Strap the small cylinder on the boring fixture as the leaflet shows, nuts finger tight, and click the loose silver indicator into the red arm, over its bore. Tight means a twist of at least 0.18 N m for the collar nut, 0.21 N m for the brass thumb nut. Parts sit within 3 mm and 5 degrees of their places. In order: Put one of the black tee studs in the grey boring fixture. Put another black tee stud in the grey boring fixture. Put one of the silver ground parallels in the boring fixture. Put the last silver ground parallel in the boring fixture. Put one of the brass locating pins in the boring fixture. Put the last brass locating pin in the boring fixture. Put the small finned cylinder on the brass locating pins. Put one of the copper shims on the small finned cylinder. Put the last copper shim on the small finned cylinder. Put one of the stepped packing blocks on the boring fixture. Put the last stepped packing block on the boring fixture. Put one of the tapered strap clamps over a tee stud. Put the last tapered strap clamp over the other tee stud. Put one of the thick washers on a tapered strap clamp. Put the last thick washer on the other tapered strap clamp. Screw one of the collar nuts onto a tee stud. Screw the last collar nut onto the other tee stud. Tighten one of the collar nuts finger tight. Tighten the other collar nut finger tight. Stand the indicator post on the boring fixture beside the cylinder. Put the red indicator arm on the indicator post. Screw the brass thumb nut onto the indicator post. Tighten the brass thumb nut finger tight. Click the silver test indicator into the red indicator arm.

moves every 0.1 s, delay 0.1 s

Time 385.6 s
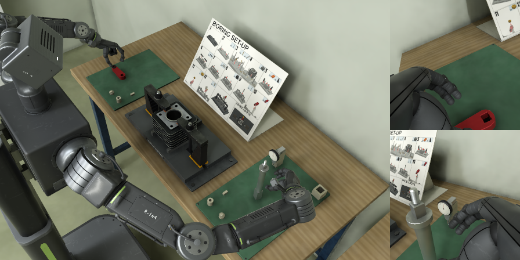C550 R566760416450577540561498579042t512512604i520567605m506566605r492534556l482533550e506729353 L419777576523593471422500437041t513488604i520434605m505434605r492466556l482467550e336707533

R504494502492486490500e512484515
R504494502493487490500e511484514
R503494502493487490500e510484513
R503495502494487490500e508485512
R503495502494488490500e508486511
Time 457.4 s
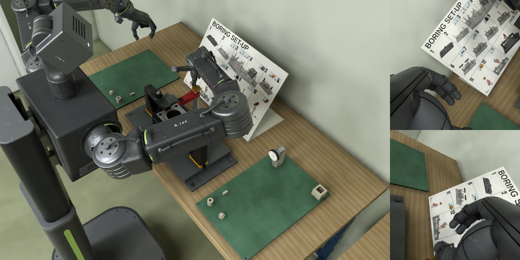C550 R506742506500600500504500600025t524529601i520568605m505568605r492534555l482533550e528684412 L456729556500600500405500470039t513487605i520435605m506435606r492466555l482468550e360697548

R494501484t486484503
R491501487t483477504
R488502491t483471504
R488502496t484465503
R490502501t485460502
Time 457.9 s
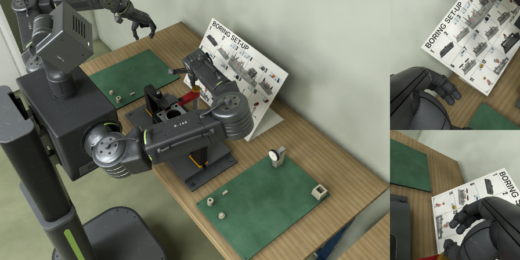C550 R502741504500600500504500600022t513533601i520568605m505568605r492534555l482533550e528683410 L456729556500600500405500470039t513487605i520435605m506435606r492466555l482468550e360697548

R495503506t487457500
R502502510t488466496
R506501512t496487496
R508500511t508511502
R510500507t510518504
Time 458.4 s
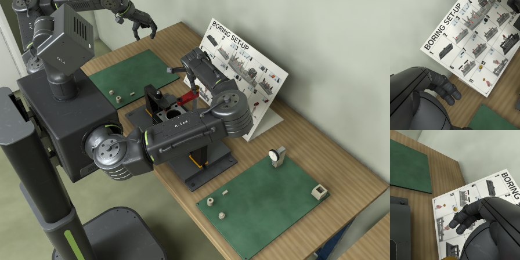C550 R502742508500600500504500600065t505490601i520568605m505568605r492534555l482533550e527684414 L456729556500600500405500470039t513487605i520435605m506435606r492466555l482468550e360697548

R513499501t510522504
R514500497t508527502
R512501494t505529500
R508501492t501529499e503499487
R503501489t497528498e502497488
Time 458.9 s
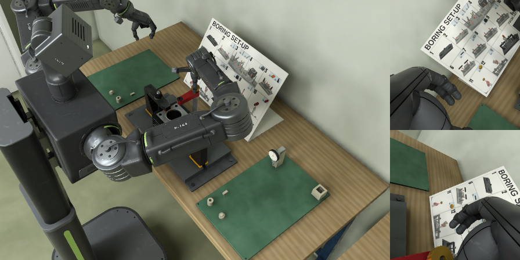C550 R506742505500600500504500600056t519499604i520568605m505568605r492534555l482533550e528685412 L456729555500600500405500470039t513487605i520435605m506435606r492466555l482468550e360697548

R498501489t495527498
R492500490t494526497
R490500493t495523497
R491500496t497520497
hold
